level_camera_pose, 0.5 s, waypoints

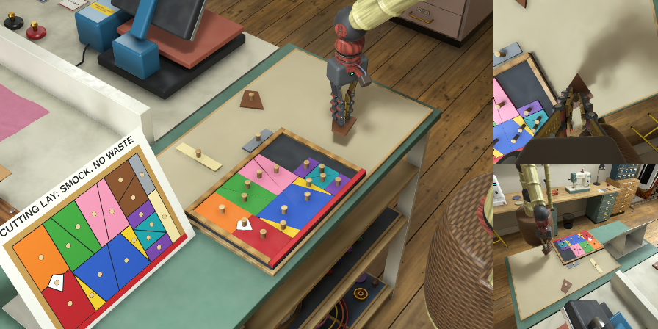R 242 1249 1483, 1 100 0, 88 -1 47, 12. Base. Camera 1354, 0 69 72, 100 1 0
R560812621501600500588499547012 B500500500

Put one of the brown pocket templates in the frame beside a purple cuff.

R535813603500600499593500536000 B500501500
